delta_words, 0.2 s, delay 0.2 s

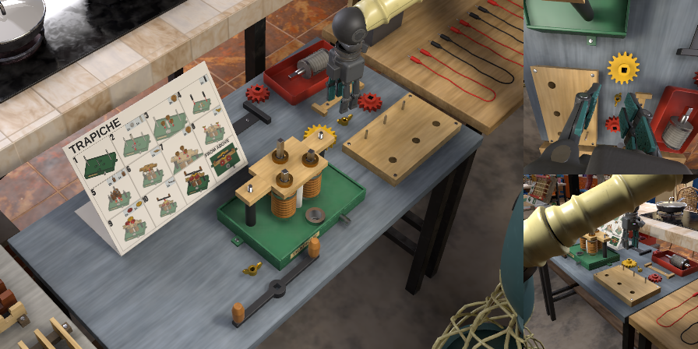R 208 1280 1381, 0 100 0, -53 0 85, 44. Base. Camera 1407, 0 75 66, 100 0 0

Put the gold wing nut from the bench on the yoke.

R right 23 down 60 away 58 cw 3 B500500500
